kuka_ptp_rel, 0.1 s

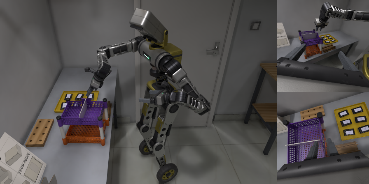R joints 86 1 -82 79 -130 102 97, 537 19 270, 52 -23 -82, -42 -91 -1, 32. L joints -30 36 64 132 -55 83 -54, 274 310 344, 56 -79 -27, -83 -54 -14, 110. Torso joints 472. Base. Camera 760 1219 1070, -36 -75 -56, -90 44 -1

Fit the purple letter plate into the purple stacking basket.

R: PTP_REL {A1 0.45, A2 3.11, A3 0.03, A4 5.01, A5 0.54, A6 -1.02, A7 -1.45}
R: GRIP(36.6)
L: PTP_REL {A1 0.05, A2 0.20, A3 0.06, A4 0.03, A5 0.06, A6 -0.08, A7 0.22}
SET_torso({t1 -1.0})
